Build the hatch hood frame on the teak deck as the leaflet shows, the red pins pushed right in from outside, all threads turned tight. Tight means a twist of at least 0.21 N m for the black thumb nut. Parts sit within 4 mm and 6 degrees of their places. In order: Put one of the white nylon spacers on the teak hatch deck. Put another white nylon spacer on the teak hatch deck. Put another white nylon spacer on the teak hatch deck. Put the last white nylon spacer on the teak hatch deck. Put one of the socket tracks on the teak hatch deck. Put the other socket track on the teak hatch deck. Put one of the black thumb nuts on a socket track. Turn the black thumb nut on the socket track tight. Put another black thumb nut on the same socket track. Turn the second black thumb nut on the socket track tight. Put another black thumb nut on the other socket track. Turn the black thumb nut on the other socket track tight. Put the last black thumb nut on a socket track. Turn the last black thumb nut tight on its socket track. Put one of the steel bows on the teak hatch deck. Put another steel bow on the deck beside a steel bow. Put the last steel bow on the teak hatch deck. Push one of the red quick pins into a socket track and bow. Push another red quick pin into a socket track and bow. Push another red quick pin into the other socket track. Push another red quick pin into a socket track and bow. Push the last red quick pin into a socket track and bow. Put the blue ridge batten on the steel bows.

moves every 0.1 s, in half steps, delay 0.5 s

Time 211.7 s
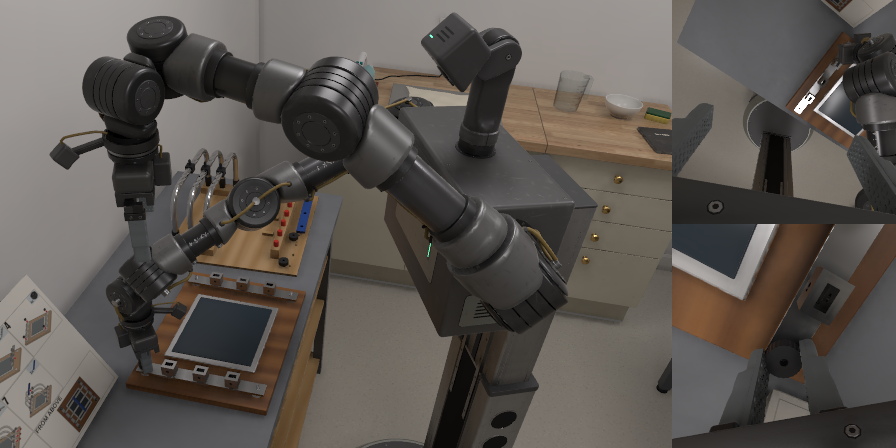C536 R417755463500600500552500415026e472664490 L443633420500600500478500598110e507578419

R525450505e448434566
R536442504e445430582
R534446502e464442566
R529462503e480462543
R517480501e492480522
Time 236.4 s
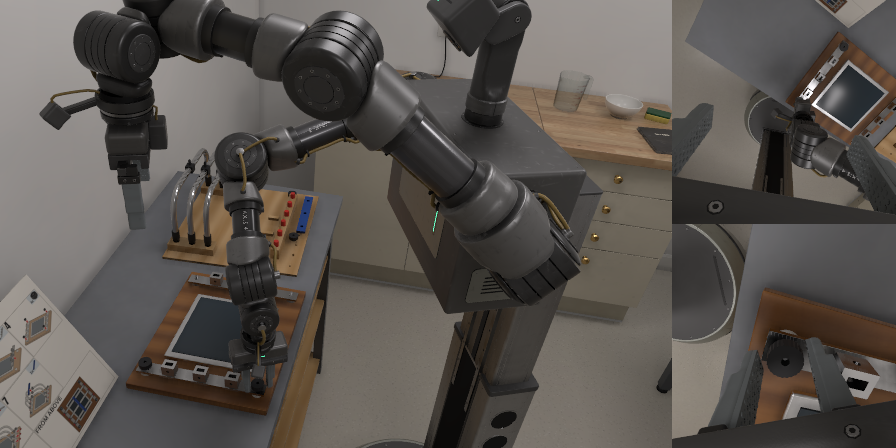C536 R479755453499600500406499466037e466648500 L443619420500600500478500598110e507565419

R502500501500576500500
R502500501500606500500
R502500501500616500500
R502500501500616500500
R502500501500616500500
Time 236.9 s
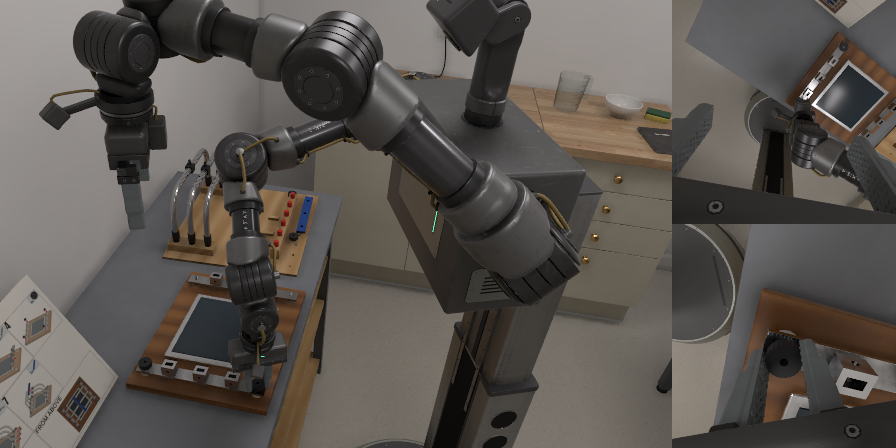C536 R479755453499600500404499474027e466648500 L443619420500600500478500598110e507565419

R502500501500616500500
R502500501500616500500e505522509
R502500501500616500500e502512507
R502500501500614500500e500502503
R502500501500616500500e501504506
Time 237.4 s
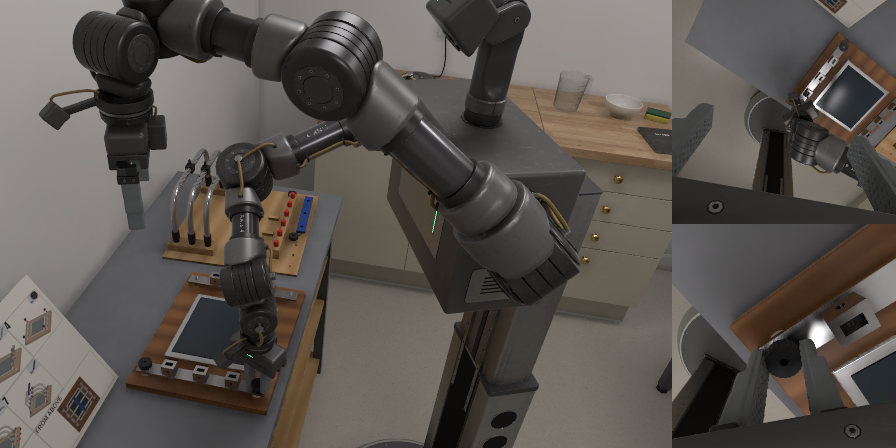C536 R479755453499600501421499561027e467656504 L443619420500600500478500598110e507565419

R502500501500618500500e500500503
R502500501500616500500e499502504
R502500501500614500500e499502504
R502500501500616500500e499500502
R502500501500618500500e499502504
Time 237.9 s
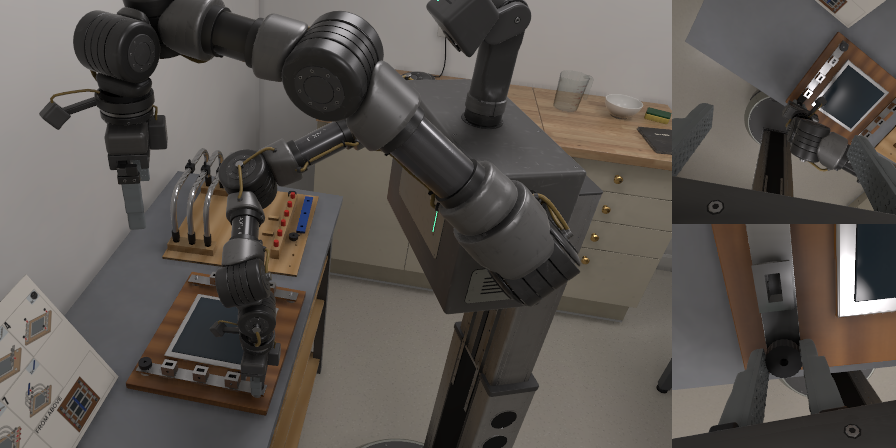C536 R479755453500600501526499597027e469661506 L443619420500600500478500598110e507565419

R502500501500616500500e499500504
R502500501500614500500e501504506
R503500503500616500500e500502503
R503500503500616500500
R503500503500616500500
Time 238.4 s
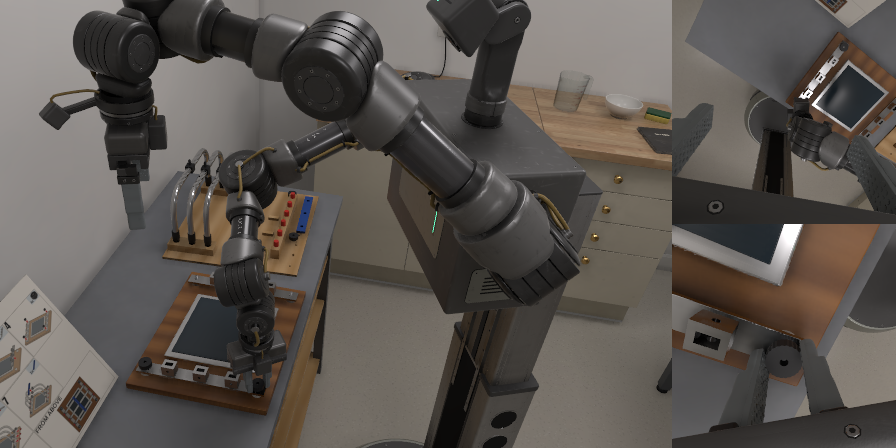C536 R479755453501600500594499533027e468661507 L443619420500600500478500598110e507565419

R502500501500616500500e509526508
R502500501500586500500
R502500501500542500500
hold
hold
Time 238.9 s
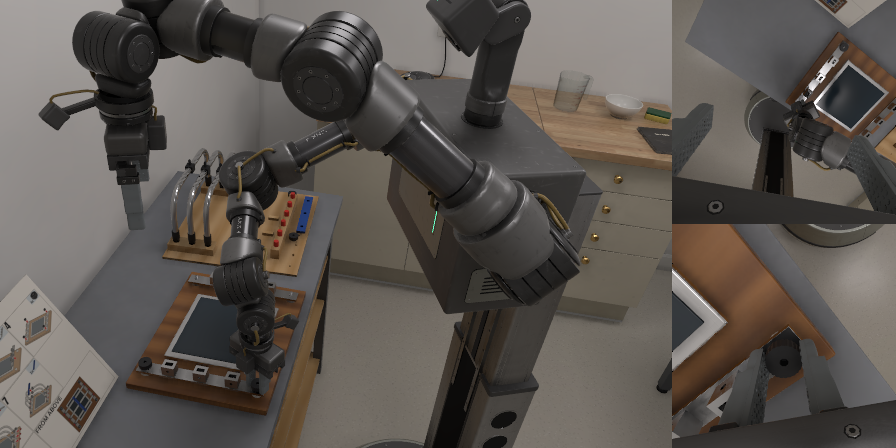C536 R479755453501600499574499433027e469663508 L443619420500600500478500598110e507565419

R502500501500498500510
hold
hold
hold
hold
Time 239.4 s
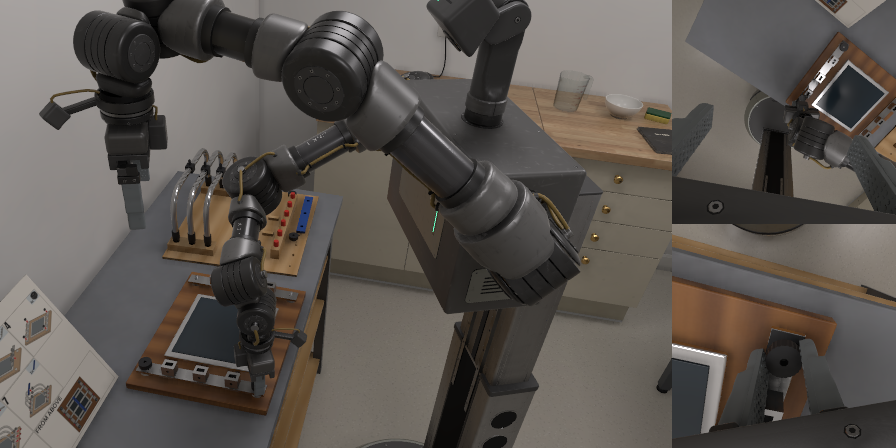C536 R479755453500600499532499405027e470667510 L443619420500600500478500598110e507565419

R501500498500470500500
R501500498500424500500
R500500500500396500500
R499500502500386500500e489466485
R500498500500384500500
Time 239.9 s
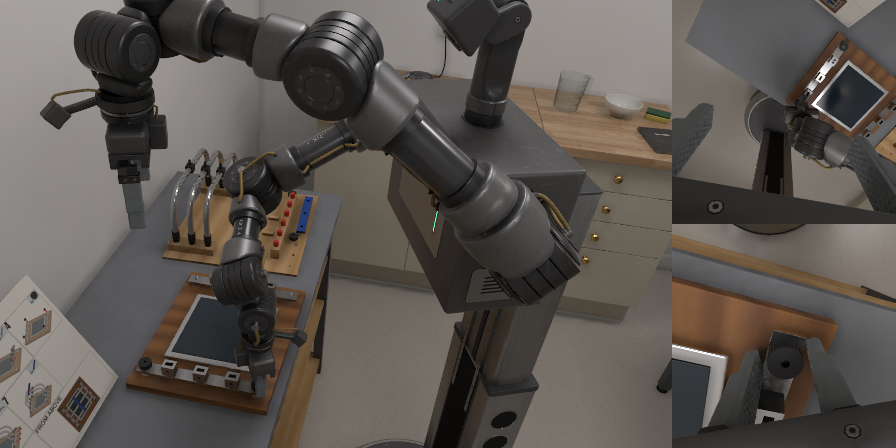C536 R479755453500600499533499406037e470667510 L443619420500600500478500598110e507565419

R500498500500386500500
R503500500500384500500
R502500501500384500500e495466481
R500498500500384500500
R500498500500384500500
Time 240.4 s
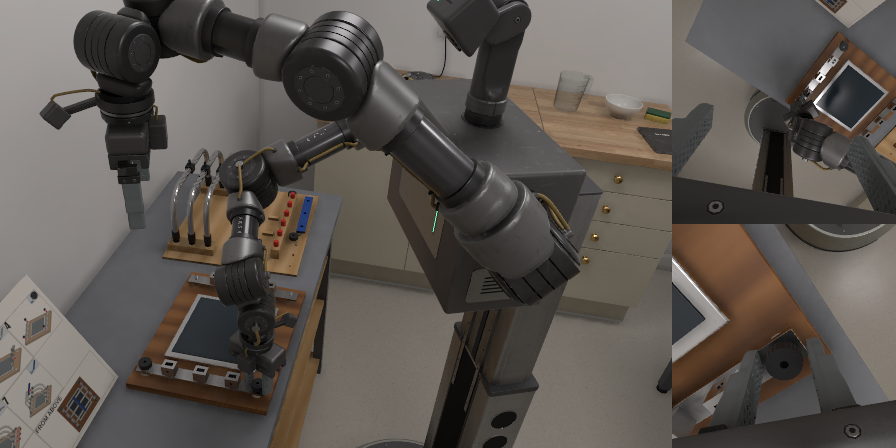C536 R479755453501600499590499456037e468662508 L443619420500600500478500598110e507565419

R500500500500384500500e499466476
R500500500500386500500e499476486
R500500500500386500500e499490494
R500500500500386500500e501498496
R500498500500386500500e500500500
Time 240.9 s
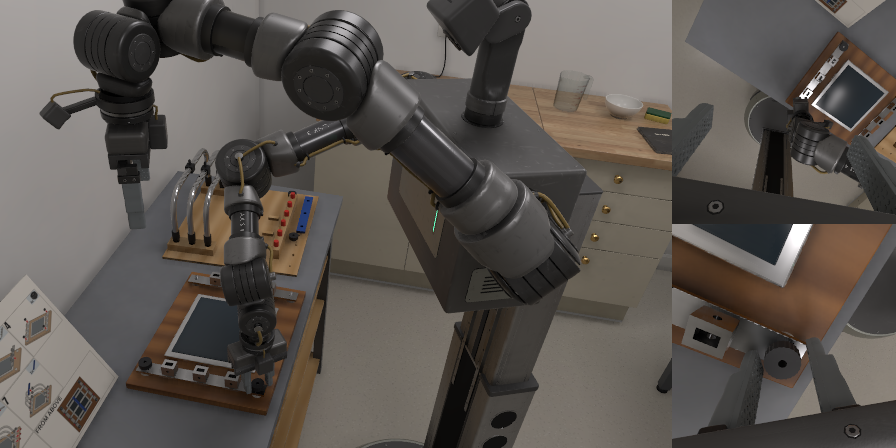C536 R479755453501600501575499567037e467652502 L443619420500600500478500598110e507564419

R500500500500384500500e500502503
R500500500500386500500e500500500
R500500500500386500500e500502500
R501500498500384500500e499502504
R500500500498386499500e499498502
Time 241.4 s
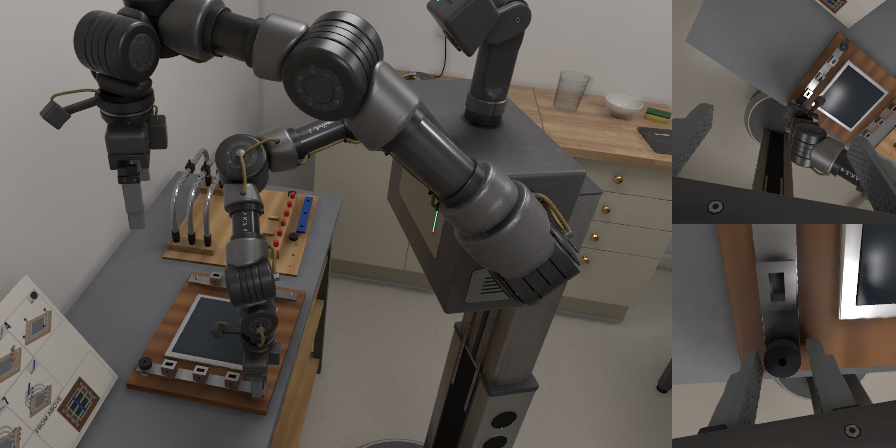C536 R479755453500600501489499599037e467648500 L443619420500600500478500598110e507565419

R500500500500386500500e499498502
R500500500500386500500e499498502
R500500500500416500500e499502504
R500498500500462500500
R502500501500490500500
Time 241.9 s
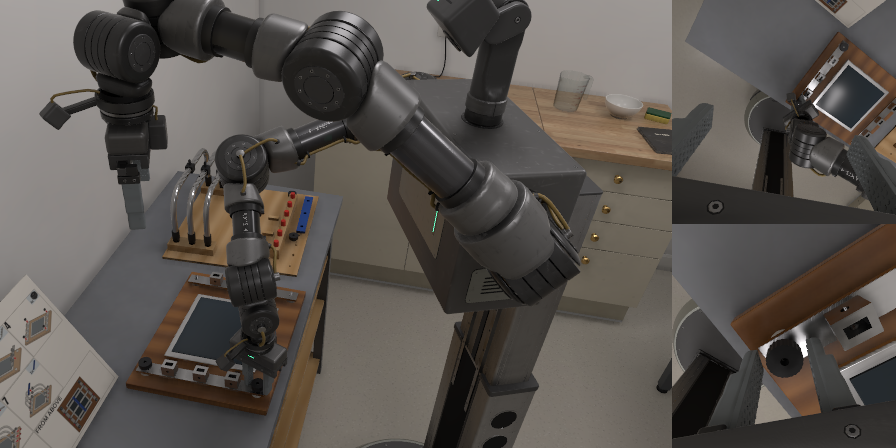C536 R479755453499600500404499528037e467648500 L443619420500600500478500598110e507565419

hold
R500500500500500500463
hold
hold
hold
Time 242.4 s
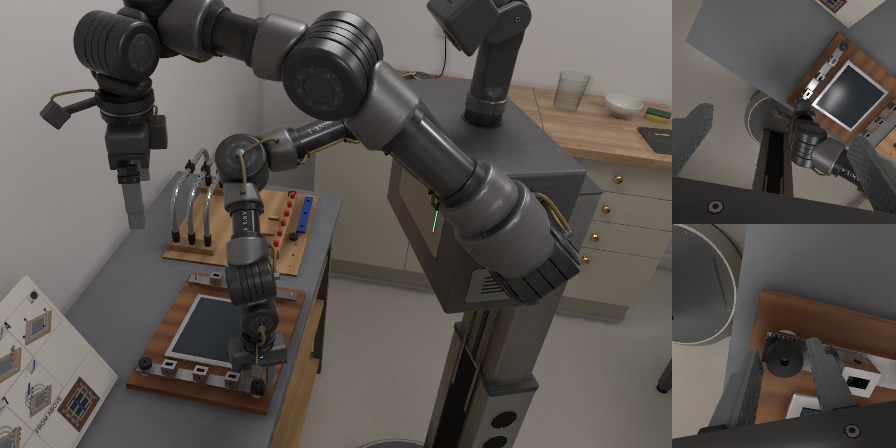C536 R479755453499600500405499469037e467649500 L443619420500600500478500598110e507565419

hold
hold
hold
R502500501500528500500
R502500501500572500500
R502500501500602500500
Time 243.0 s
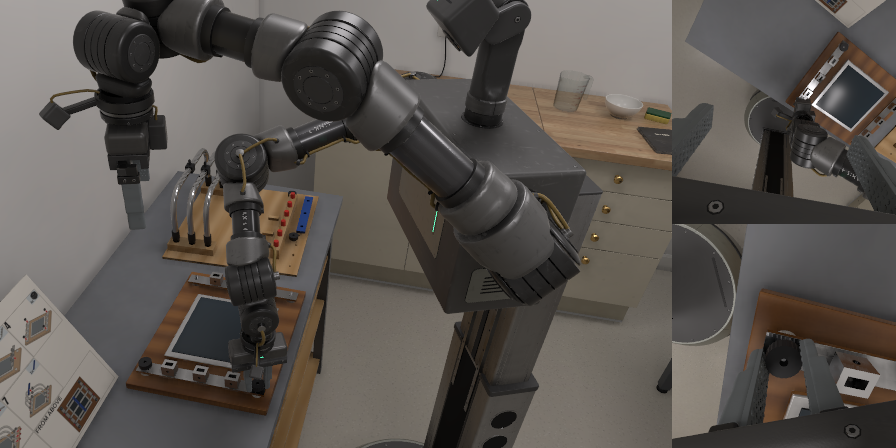C536 R479755453499600500405499469027e467648500 L443619420500600500478500598110e507565419

R502500501500610500500
R502500501498610499500
R502500501500610500500
R502500501500610500500
R502500501500610500500
R502500501500608500500e502510504
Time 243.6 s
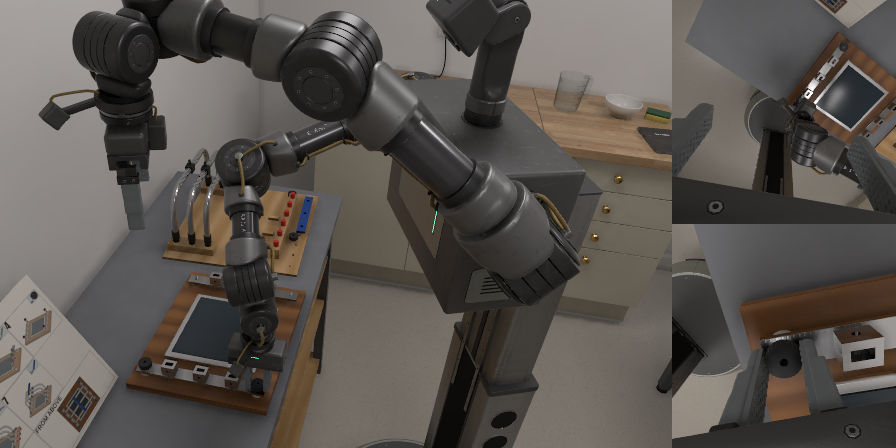C536 R479755453499600501405499532027e467654503 L443619420500600500478500598110e507565419

R502500501500610500500e500502503
R502500501500608500500e500500500
R502500501500610500500e499498502
R502500501500608500500e499502504
R502500501500610500500e499498502
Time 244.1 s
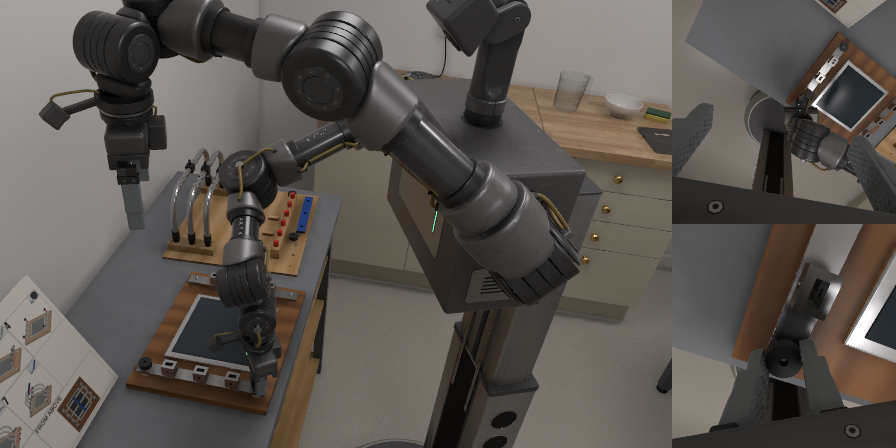C536 R479755453500600501468499595027e469661507 L443619420500600500478500598110e507565419

R502500501500610500500
R502500501500610500500e500502503
R502500501500610500500e499500504
R502500501500608500500e497498503
R503500503500592500500
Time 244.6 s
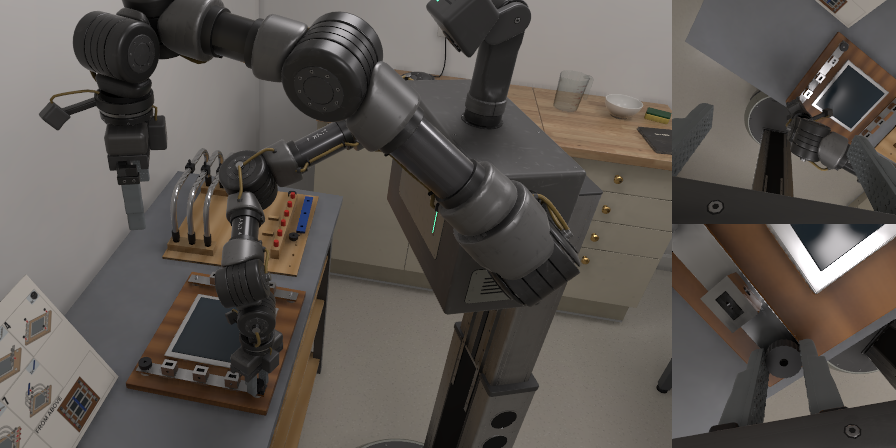C536 R479755453500600501563499578027e469661507 L443619420500600500478500598110e507565419

R503500503500568500500e501504506
R502500501500548500500e498492499
R502500501500538500500
R502500501500532500500e499500502
R502500501500528500500
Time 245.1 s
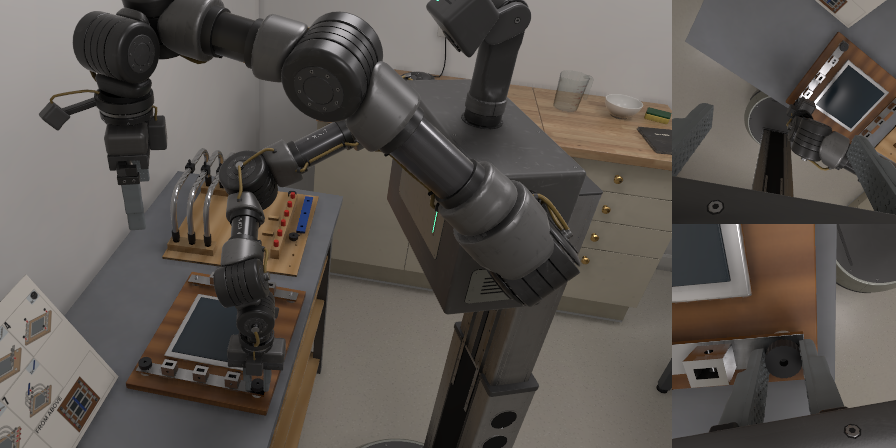C536 R479755453501600500598499482027e469662508 L443619420500600500478500598110e507565419

R502500501500520500500
hold
hold
R501500498500502500516
hold
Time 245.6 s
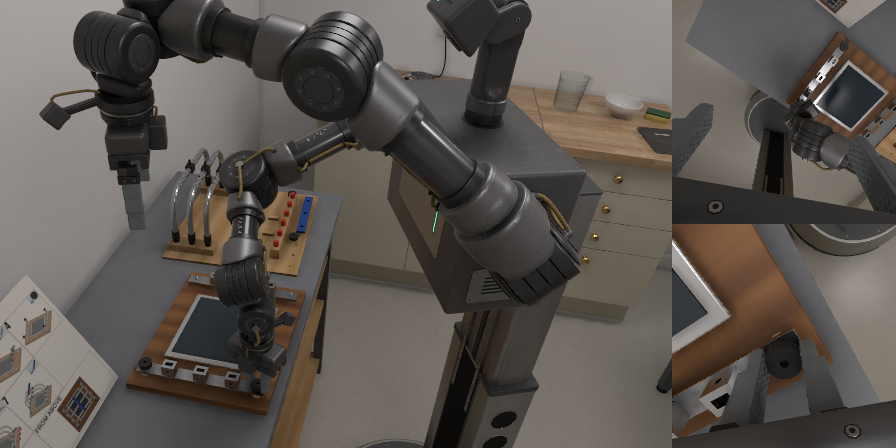C536 R479755453500600500586500449027e468662508 L443619420500600500478500598110e507565419

hold
R500500500
R500496500
R500478503498498499500e489474501
R500462510498494499500e478454508
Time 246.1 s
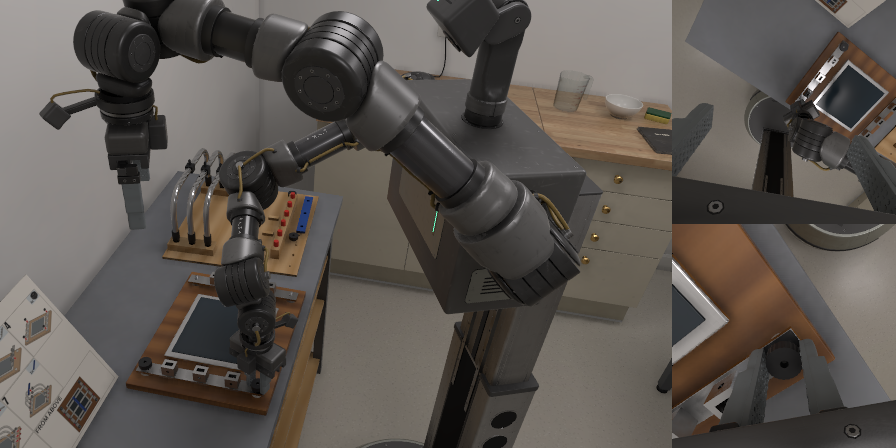C536 R479755453500600500584499446038e469662508 L443619420500600500478500598110e507565419

R499456536500484500500e473452527
R500458562500470500500e467444546
R502464592500456500500e465444570
R502472613501448498500e469454591
R502480623501444498500e476468607
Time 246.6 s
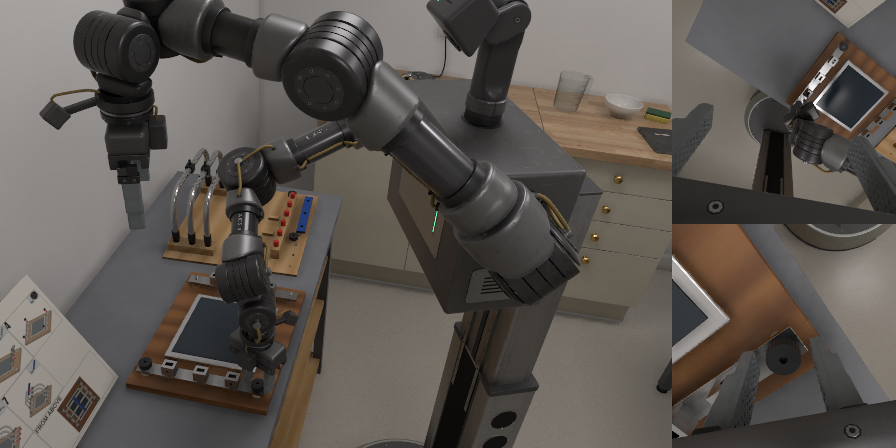C536 R479751454501600499585499447043e466657508 L443619420500600500478500598110e507565419

R501486628501440498500e486480618
R502492626500440500500e496488624
R502494626500440500500
R502496629501440498500
R501496628501440498500
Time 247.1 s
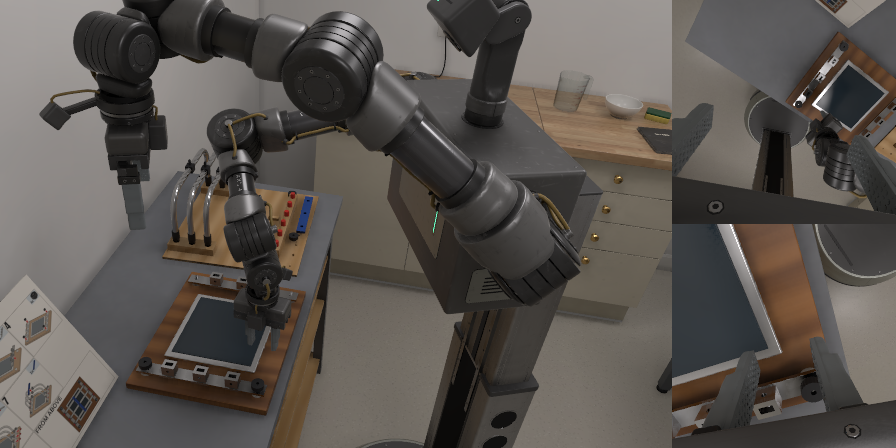C536 R480743475501600499598499480043e460647523 L443619420500600500478500598110e507565419

R501498628500438500500
R501498628502438501500e545478628
R502500626502440501500e556476627
R502500626500440500500
R502500626500440500500
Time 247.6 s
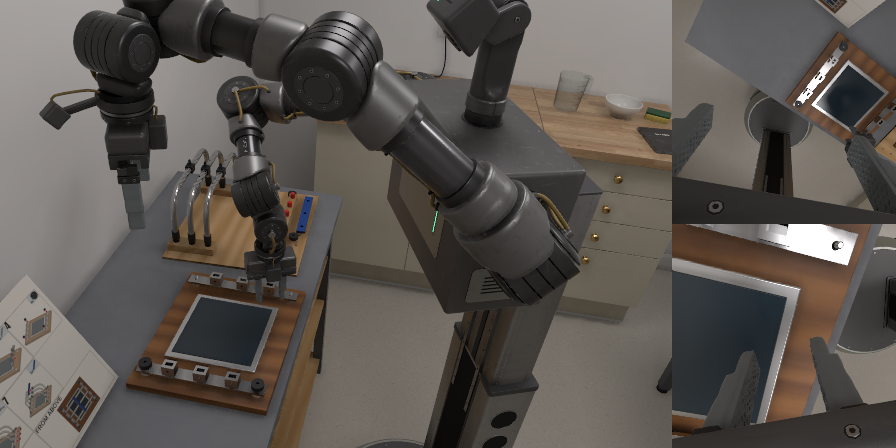C536 R480741513502600500592499540043e461641563 L443619420500600500478500598110e507565419

R502502626500438500500e602492618
R502502626500438500500
R502502629502438501500
R502504626502438501500
R501504628500438500500
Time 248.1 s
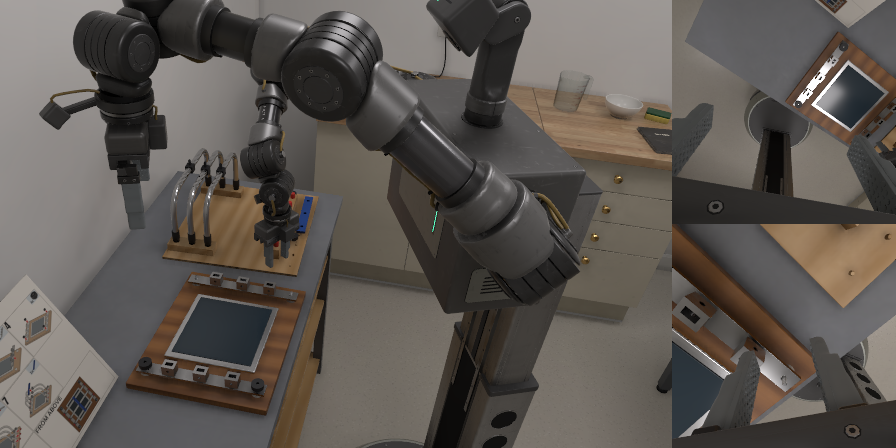C536 R481740544501600500561499579043e474637591 L443619420500600500478500598110e507565419

R499504627500440500500
R500506625500440500500
R502508626500438500500
R501508628502438501500
R500510625502438501500
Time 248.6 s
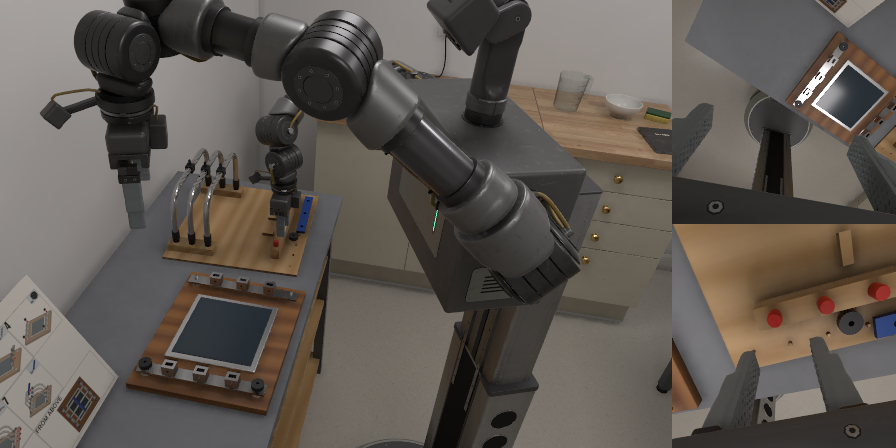C536 R481741582501600501503499600043e507632621 L443619421500600500478500598110e507565419

R502514626500438500500
R500516625500440500500
R501518621502442501500
R500524604502448501500
R501528584502458501500
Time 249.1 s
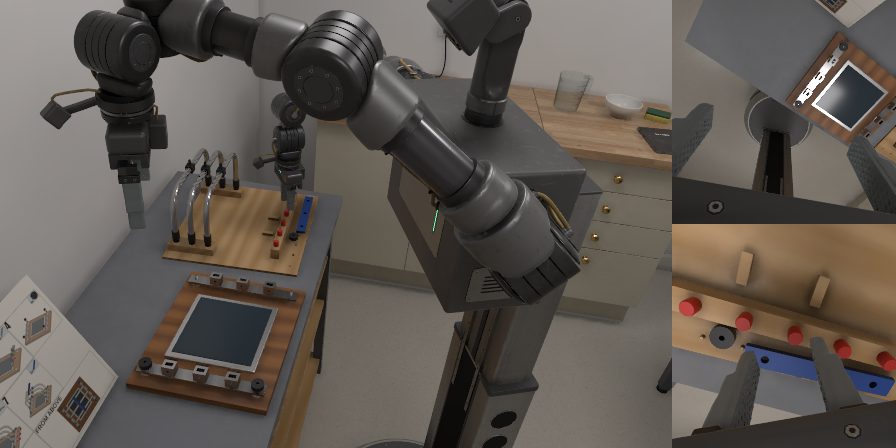C536 R482743613500600501455499589043e522630627 L443619421500600500478500598110e507565419

R498528553500472500500
R500526528500486500500
R500516510502494501500
R502504501
hold
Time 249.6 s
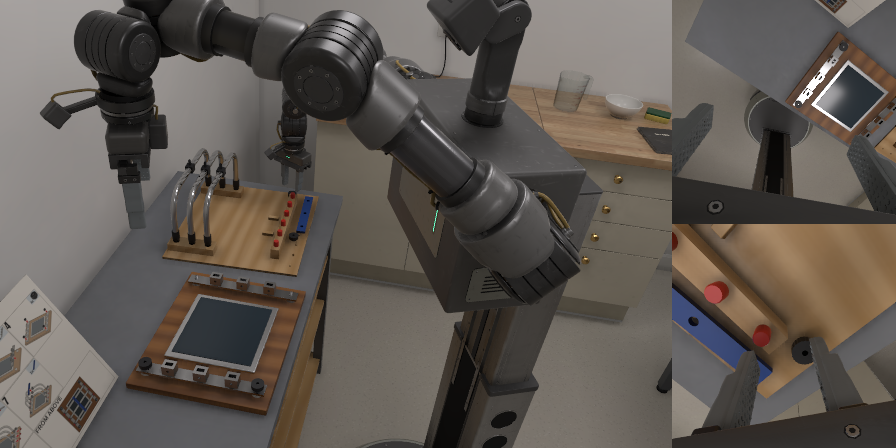C536 R482749644500600500417500555043e522632627 L443619421500600500478500598110e507565419

hold
R501510498
R501522498
R501528498
R500526497
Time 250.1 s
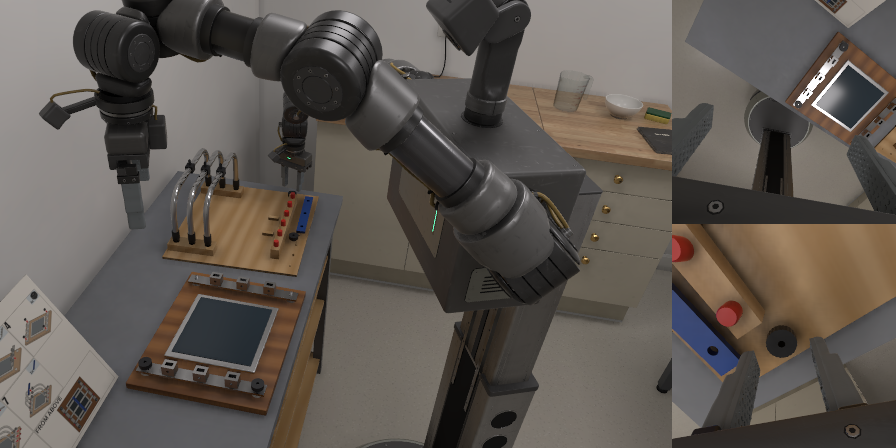C536 R482753649499600500411499546043e517635625 L443619420500600500478500598110e507565419

R501522498
R501520498
hold
hold
R500500500
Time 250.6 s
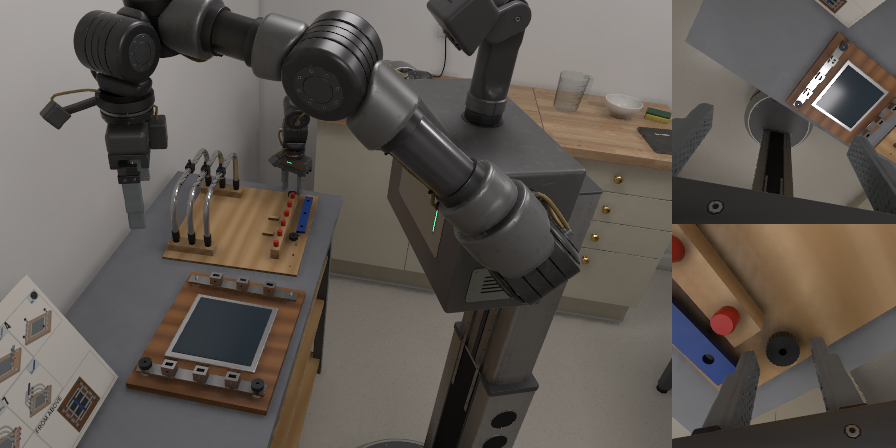C536 R483758649499600500411499546043e514639623 L443619421500600500478500598110e507565419

hold
R500500500498500499460
R500498500498500499460
R500498500500500500460
R501500498502500501460
hold
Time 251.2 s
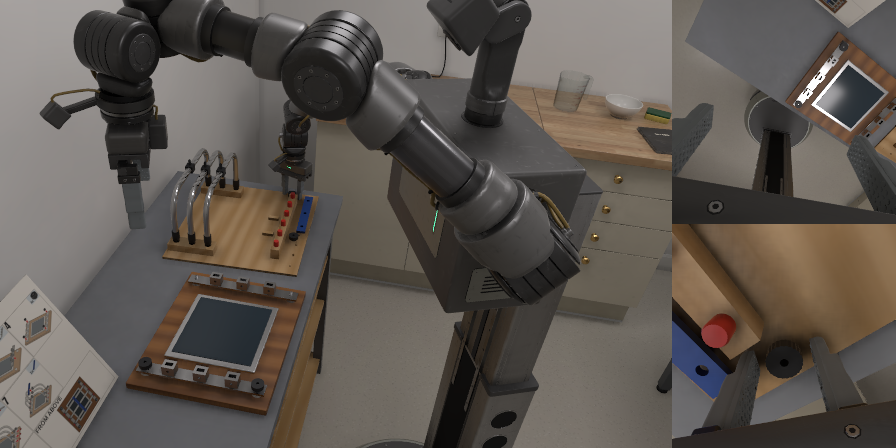C536 R483761649499600500411499546043e513641622 L443619420500600500478500598110e507565419

hold
R500496500
R498480499
R498462496
R491446480500496500500
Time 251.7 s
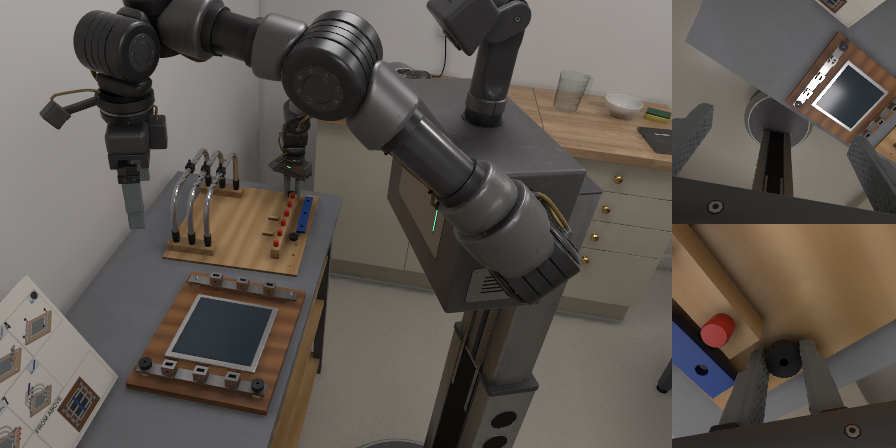C536 R483761649499600500411499546027e513641622 L443619420500600500478500598110e507565419

R480440455500490500500
R466448425500484500500
R455456403500480500500
R448466390498476499500
R445474387500476497500
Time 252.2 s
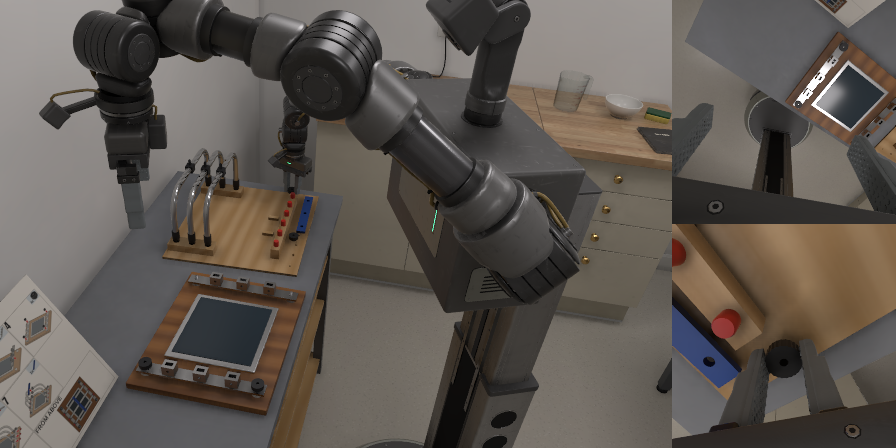C536 R482754647499600501411499546027e517635625 L443619421500600500478500598110e507565419

R444480386498476499500
R445482382500476500500
R446484383500476500500
R446486383500476500500
R446490383498476499500
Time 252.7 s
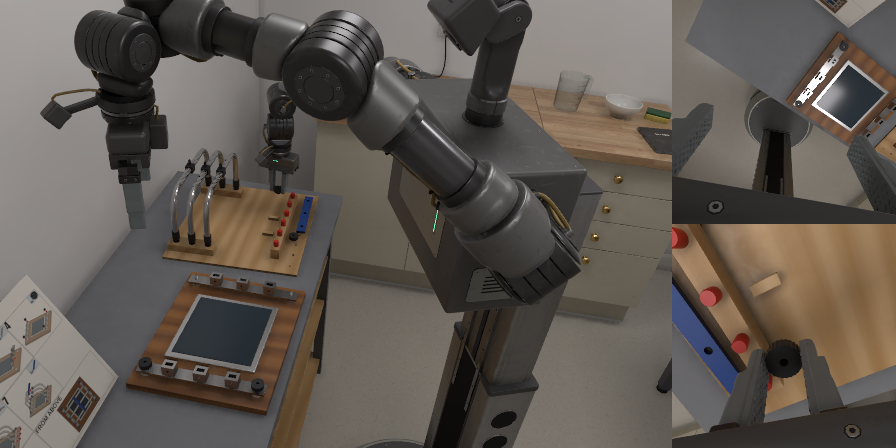C536 R471744625499600500405499530027e518631626 L443619420500600500478500598110e507565419

R445492384498476499500
R446496383500474500500
R446498383500474500500e416508426
R446502383500476500500e417506418
R445506384500476500500
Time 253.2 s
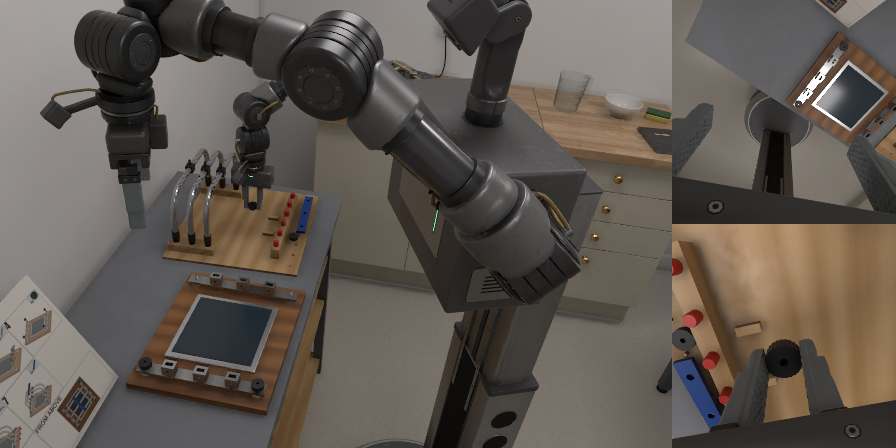C536 R456739594499600500400499508027e503633618 L443619421500600500478500598110e507565419

R448516384500476500500
R448522390500478500500
R457532407500480500500
R468538429500484500500
R480538455499490502500
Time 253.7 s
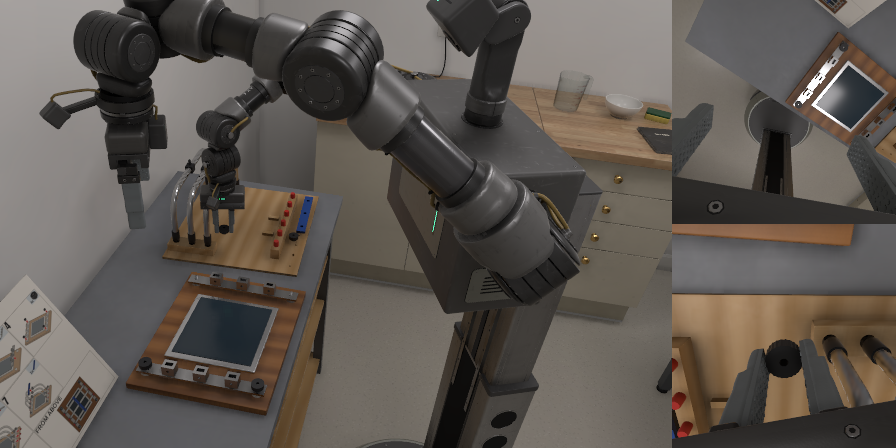C536 R441739563500600500401500485027e481636600 L443619420500600500478500598110e507565419

R491532480
R497518495500498500500
R500506500
hold
hold
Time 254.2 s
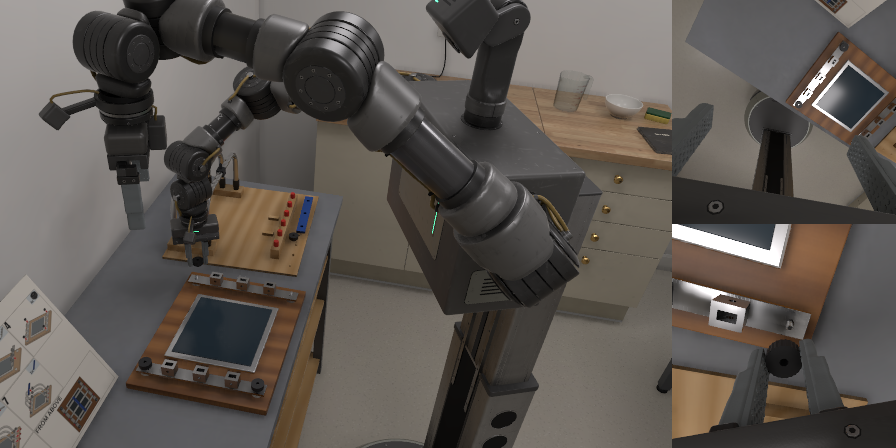C536 R430747539500600500406501467027e466642576 L443619420500600500478500598110e507565419

hold
R501502498
R503506500
R503510500
R501510498500500503500
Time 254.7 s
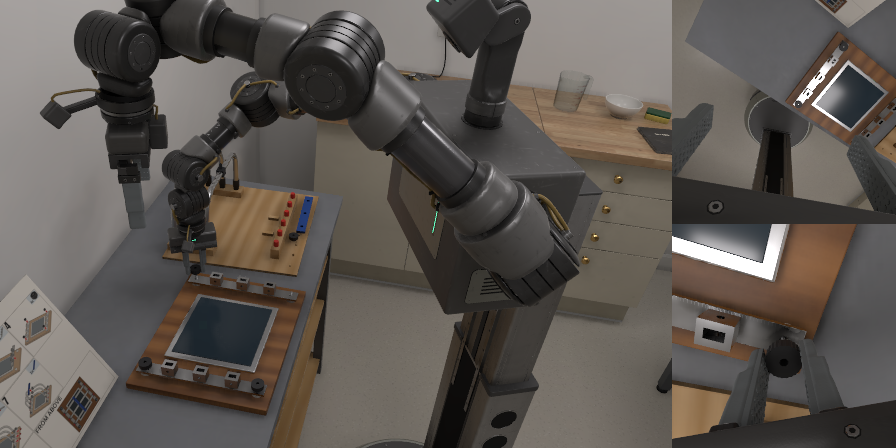C536 R429750537500600500406500466027e465645571 L443619420500600500478500598110e507565419

R501510498
R500508500
R500508500
R500508500
R500506500
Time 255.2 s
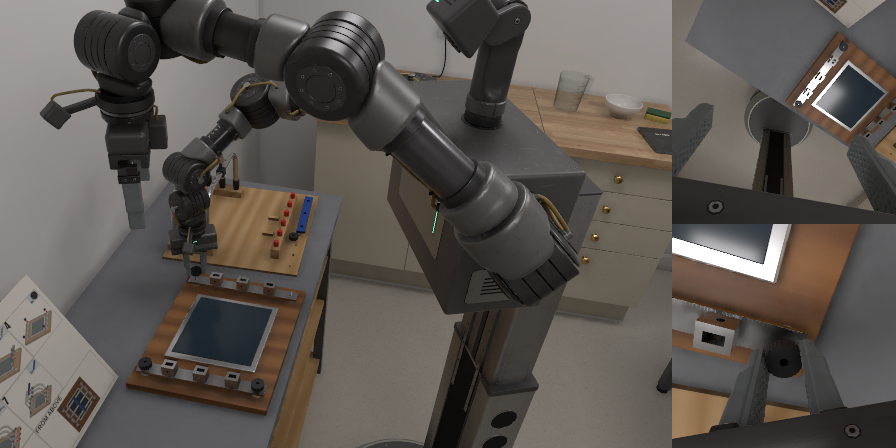C536 R429752537500600500406500466027e465646571 L443619420500600500478500598110e507565419

hold
R500500500
hold
hold
hold
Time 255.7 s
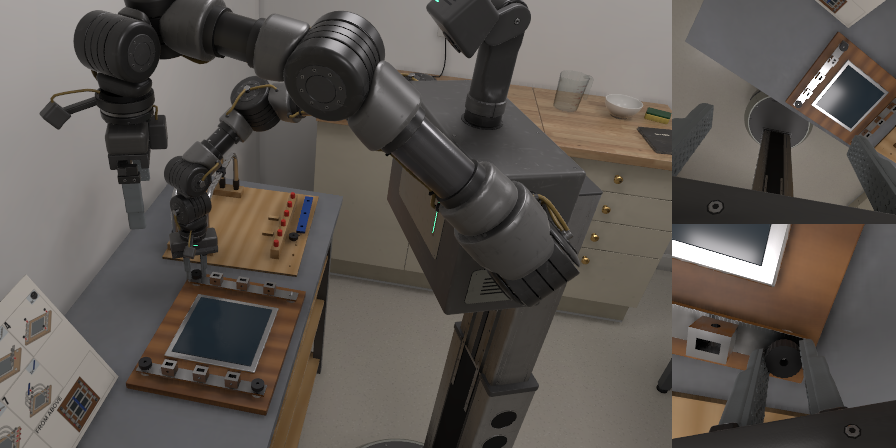C536 R429754537499600500406500466027e465648571 L443619420500600500478500598110e507565419

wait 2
R500500500500548500500
R500500500498598499500
R500500500498618499500
R500500500500620500500
R500500500500620500500
R500500500498620499500
R500500500498620499500
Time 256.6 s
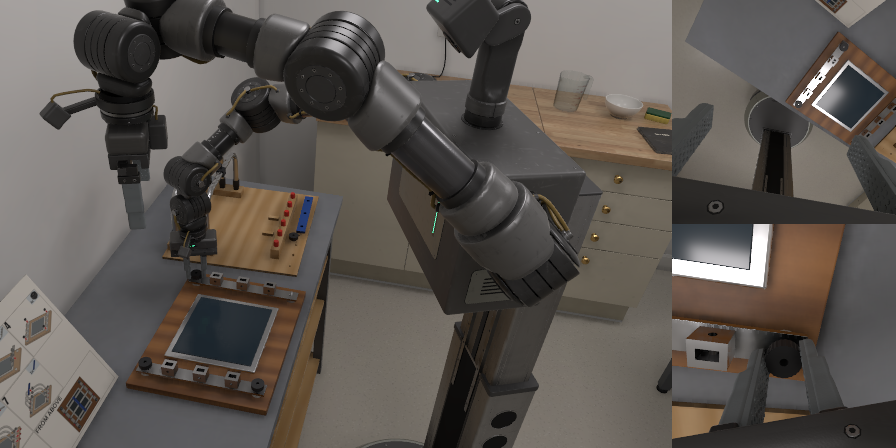C536 R429754537500600501401500489027e465649571 L443619420500600500478500598110e507565419

R500500500498618499500
R500500500500618500500
R500500500500618500500
R500500500500618500500
R500500500499620502500
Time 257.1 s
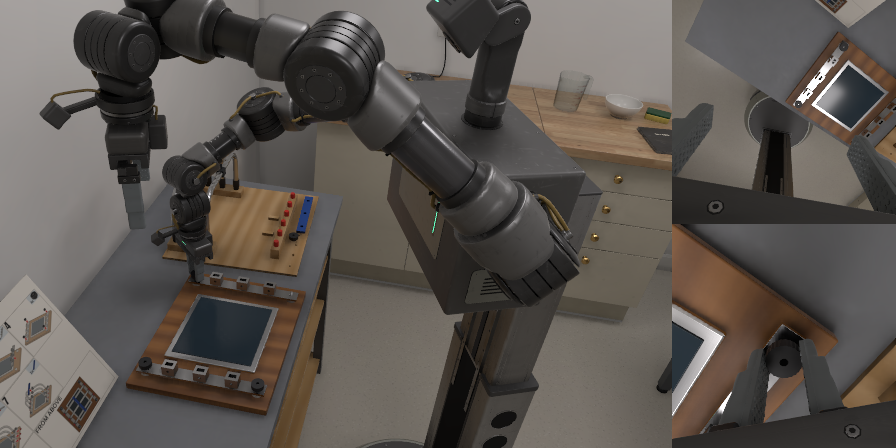C536 R430754537500600500446500584027e468655573 L443619420500600500478500598110e507565419

R500500500499620502500
R500500500500618500500
R500500500500618500500e503506500
R500500500499620502500e500500503
R500500500500618500500e499496502
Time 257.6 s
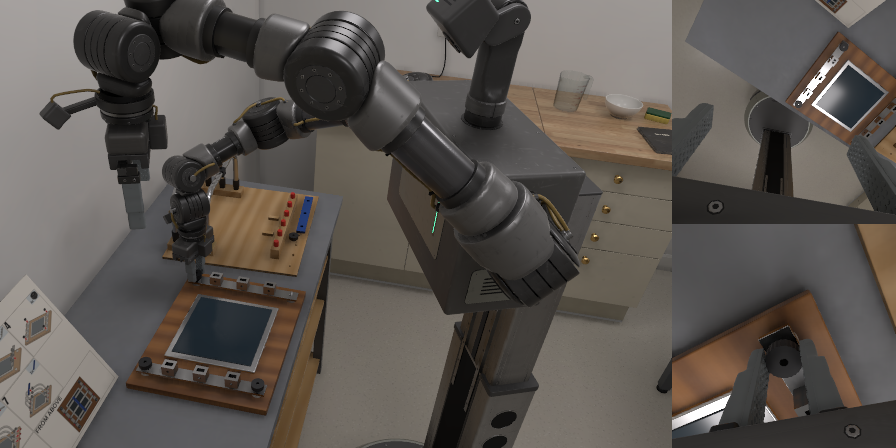C536 R430754537500600500550500587027e471661573 L443619420500600500478500598110e507565419

R500500500499618502500e500498503
R500500500499618502500e500498503
R500500500500618500500e500500500
R500500500500620500500e501504498
R500502500500620500500e502498501
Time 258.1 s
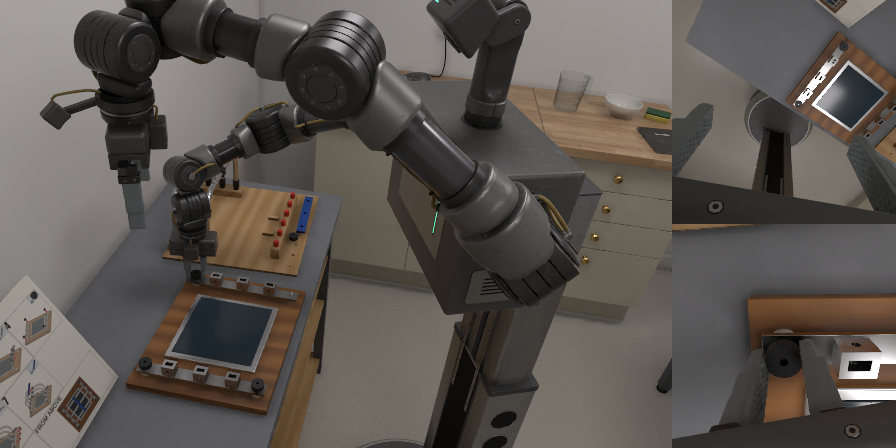C536 R429754537500600500599500484027e472664573 L443619420500600500478500598110e508564419

R500502500500618500500
R500502500500620500500e498500499
R500502500500618500500
R500502500500610500500
R500502500500570500500
